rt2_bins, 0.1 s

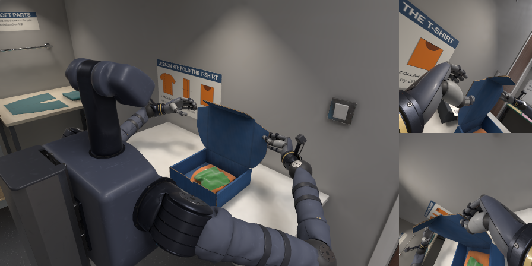R 665 -94 1074, 5 100 0, 100 -5 0, 0, tips 16 41 123, 21 54 124, 4 54 124, -13 54 122, -28 54 109. L 659 320 1082, 3 -99 -12, -89 3 -45, 51, tips 15 -14 125, 21 -80 125, 4 -80 125, -12 -80 121, -28 -82 109. Base. Camera -213 -516 1549, 67 59 -44, 67 -75 1

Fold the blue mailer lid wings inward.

0 128 128 128 128 128 128 255 128 128 128 128 128 128 128 128 128 128 128 128 128 128 128 130 128 127 125 140 126 126 128 126 128 128 130 128 128 129 128 128 128 128 128 128 128 128 128 128
